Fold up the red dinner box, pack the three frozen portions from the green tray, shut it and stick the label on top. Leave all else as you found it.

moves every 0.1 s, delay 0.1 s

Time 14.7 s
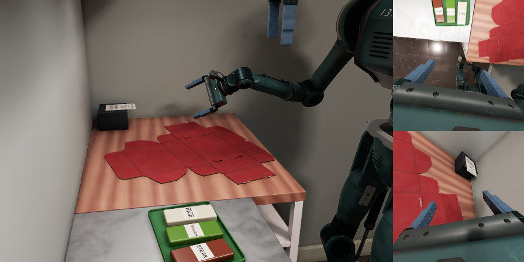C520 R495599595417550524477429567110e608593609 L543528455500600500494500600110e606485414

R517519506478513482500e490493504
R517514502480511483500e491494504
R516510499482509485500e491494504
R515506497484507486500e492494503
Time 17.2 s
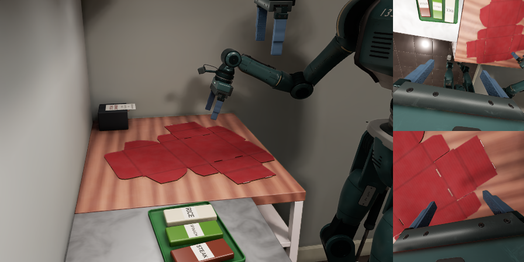C520 R512609595466594494484500599110e600587613 L539533468499599515484485598110e602487416

L489514547517487498500
L489514553519485496500e484509509
L489513557521483493500
L490511560523481491500
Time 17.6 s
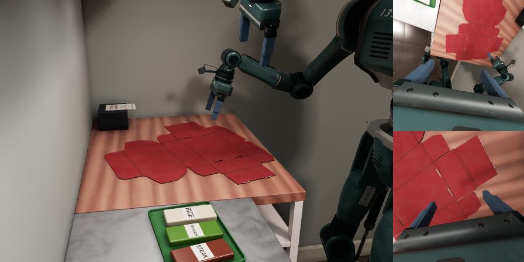C520 R512609595466594494484500599110e600587613 L534539489498592539463463585110e595491419

L491509562525479488500
L492506564526477484500
L491503564528475480500
L490500563529473476500
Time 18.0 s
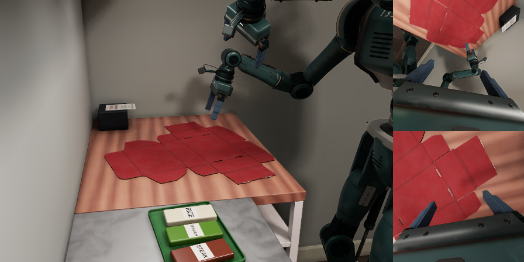C520 R512609595466594494484500599110e599587613 L531542515497573568432449552110e587498423

L488499560530472472500
L486498555530471468500
L484498549531471463500
L481500543531470459500e484537515
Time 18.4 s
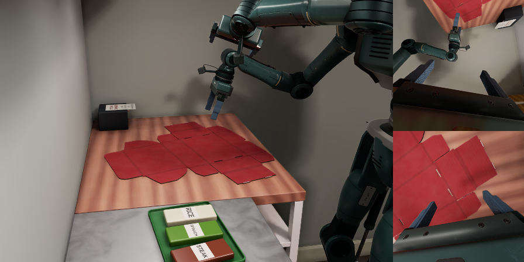C520 R512609595466594494484500599110e599587613 L525542539488542590403474499110e579508429

L477504536531469456500e486542515
L475510528531469454500e489542515
L475517520532469452500
L475526513531469450500
